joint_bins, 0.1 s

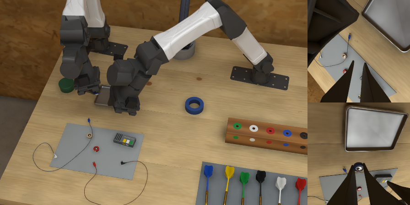R joints 13 3 112 54 76 -9, 332 -201 77, 14 28 -95, -41 89 20, 17. L joints 46 34 75 42 82 78, 377 -125 89, 24 -44 -86, -43 75 -50, 18. Camera 1205 297 1172, -61 -21 -76, -29 96 -3

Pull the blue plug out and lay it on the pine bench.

146 119 141 119 143 142 23 123 112 145 128 126 123 60
